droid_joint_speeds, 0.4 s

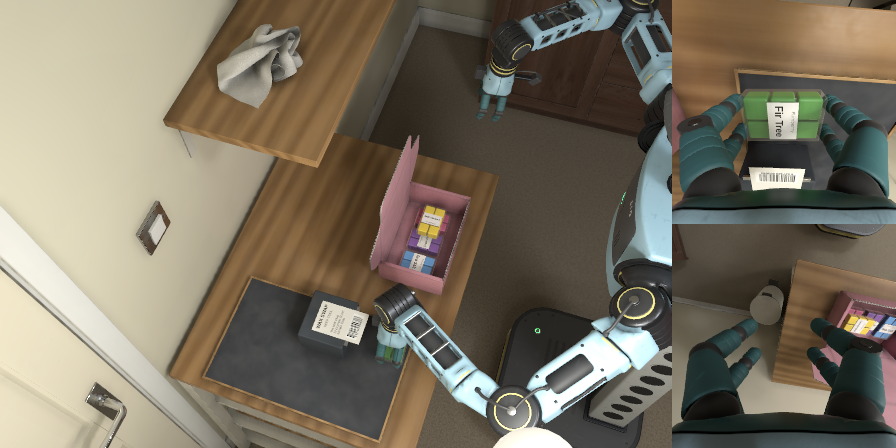R joints 102 67 -91 115 91 -94 -53, 448 -281 266, 11 -5 -99, -18 98 -7, 54, tips 19 -35 131, 19 35 131, -19 35 131, -19 -35 131. L joints 57 54 -68 91 -109 84 127, 498 294 74, 1 -1 -100, -5 100 -1, 78, tips 19 46 131, 19 -48 131, -19 -48 131, -19 46 131. Torso joints 753. Base. Camera 348 803 1517, 23 -45 -86, -94 -34 -7

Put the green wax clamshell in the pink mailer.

[-0.06, 0.10, -0.02, 0.24, -0.41, 0.25, -0.44, 0.52, 0.000, 0.000, 0.000, 0.000, 0.000, 0.000, 0.000, 0.000, 0.000, 0.000, 0.000, 0.000, 0.22, -0.14, 0.02, -0.14, 0.07, 0.20, -0.71, 0.43, 0.000, 0.000, 0.000, 0.000, 0.000, 0.000, 0.000, 0.000, 0.000, 0.000, 0.000, 0.000, 0.000, 0.000, 0.000, 0.000]
